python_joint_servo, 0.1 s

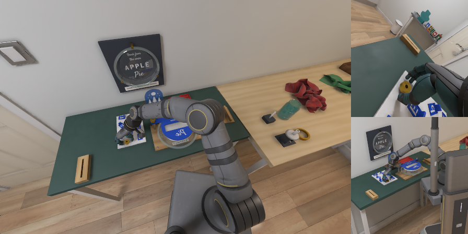R joints -27 50 37 86 11 35 -74, 287 465 827, 0 0 -100, -41 91 0, 38, tips 13 14 104, 20 65 106, 5 64 105. Torso joints 496. Base. Camera 13 170 1460, 59 8 -80, 13 -99 0
arm.servo_j([-0.466, 0.870, 0.643, 1.495, 0.193, 0.603, -1.293])
arm.gripper.move(0.038)
arm.move_thumb(0.013, 0.014, 0.104)
arm.move_index(0.020, 0.065, 0.106)
arm.move_middle(0.005, 0.064, 0.105)
torso.move(0.496)
base.move(0.000, 0.000, 0.000)

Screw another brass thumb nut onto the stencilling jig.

arm.servo_j([-0.468, 0.876, 0.642, 1.495, 0.192, 0.597, -1.295])
arm.gripper.move(0.036)
arm.move_thumb(0.013, 0.016, 0.104)
arm.move_index(0.020, 0.063, 0.106)
arm.move_middle(0.005, 0.063, 0.105)
